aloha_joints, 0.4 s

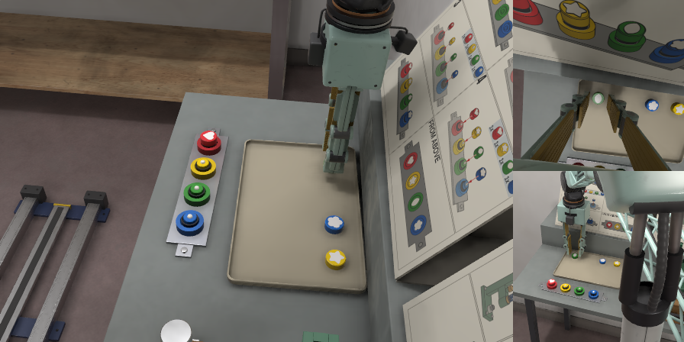R joints -38 65 59 0 56 36, 837 627 46, 0 0 -100, 2 -100 0, 41. Torso joints 146. Camera 756 -47 635, -5 72 -70, 99 10 3
[-0.660, 1.132, 1.031, 0.002, 0.980, 0.634, 0.23, 0.146]

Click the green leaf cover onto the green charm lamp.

[-0.661, 1.143, 1.034, 0.001, 0.964, 0.636, 0.23, 0.146]
